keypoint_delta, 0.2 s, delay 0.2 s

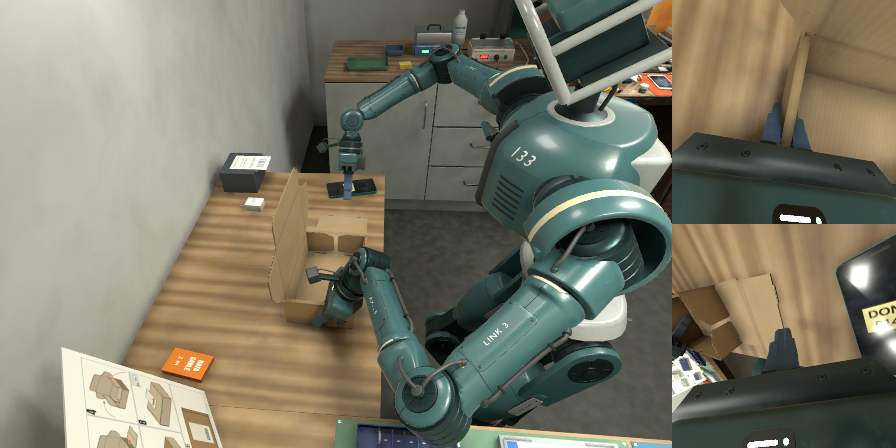R 4 743 1001, -8 86 -50, 13 50 85, 0. L -68 773 598, -53 84 8, 16 0 99, 9. Base. Camera 798, -3 65 76, 100 4 0

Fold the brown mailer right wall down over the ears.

R500515502499493491499495490 L498501490502498510503502519 B500500500
